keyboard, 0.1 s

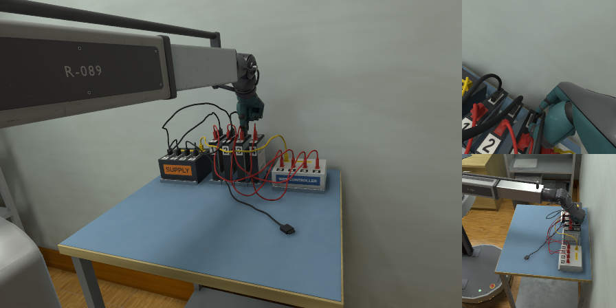R 30 212 904, -11 99 0, 35 3 94, 6, tips 15 29 122, 16 67 123, 6 34 80, -9 30 74, -17 31 63. Base. Camera 386, -3 31 95, 100 9 0

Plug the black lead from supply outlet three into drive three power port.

> a1 r3 l2 z8 thumb 0 -1 0 little -1 1 2
